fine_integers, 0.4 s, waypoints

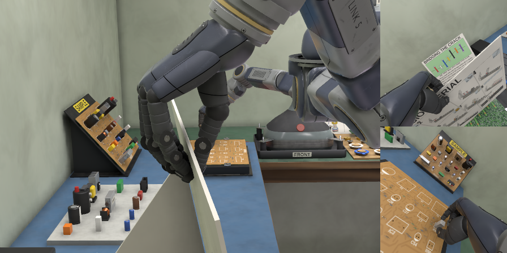R 533 -611 66, 7 3 -100, 96 28 8, 9, tips 15 29 124, 15 64 126, 7 43 73, -10 40 66, -21 40 59. L 170 715 377, -3 -10 -99, -97 -24 5, 0, tips 15 -40 123, 21 -52 125, 4 -50 123, -12 -48 122, -28 -50 109. Base. Camera 7 1209 531, 30 -93 -22, -95 -30 -3
53309,-61087,6646,18532,24872,1056,927,1473,2926,12413,1500,6383,12598,650,4322,7314,-1015,4006,6555,-2128,3954,5909,17026,71464,37710,23963,-18785,519,0,1509,-3966,12335,2057,-5212,12469,446,-5024,12335,-1246,-4772,12166,-2787,-4970,10941,0,0,0

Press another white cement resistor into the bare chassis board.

53578,-57449,10849,18519,24857,1058,1116,1471,2726,12413,1502,6583,12498,570,4328,7399,-1022,4001,6574,-2097,3959,5917,17008,71444,37806,23961,-18783,526,0,1695,-7287,10532,1908,-2813,11077,493,-4133,11781,-1154,-4353,11961,-2779,-4968,10941,-6,-22,-1
